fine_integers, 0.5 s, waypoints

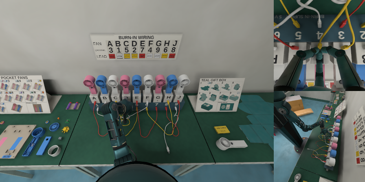R 602 74 143, 83 1 -56, 27 87 42, 3, tips 0 -10 154, 12 7 152, -5 3 153. Base. Head 0 46. Camera 110 -1 757, 70 0 -72, 0 -100 0
60236,7409,14258,5581,21103,3050,314,0,-997,15427,1223,706,15227,-478,276,15265,0,0,0,12,7985

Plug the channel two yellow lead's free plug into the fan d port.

59931,7532,14126,5579,21148,3058,4170,0,2231,12957,-2568,-1504,11952,3135,-1747,11702,-15,0,4,14,7986
